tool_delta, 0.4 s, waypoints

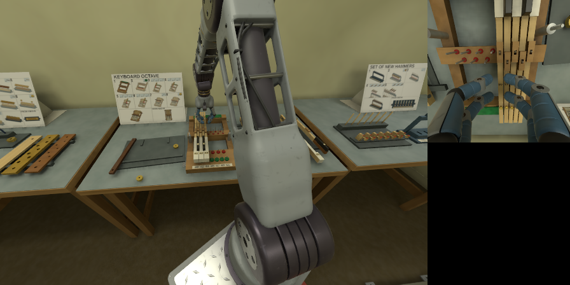R -45 442 671, 1 100 7, -100 1 -8, 18, tips 19 -17 146, 18 17 146, -18 17 146, -18 -17 146. Base. Head -35 43. Camera 542, 0 68 74, 100 0 0

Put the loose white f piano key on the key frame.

R508338501499502499498t500500501i500499501m500499501r500500501 B500500500
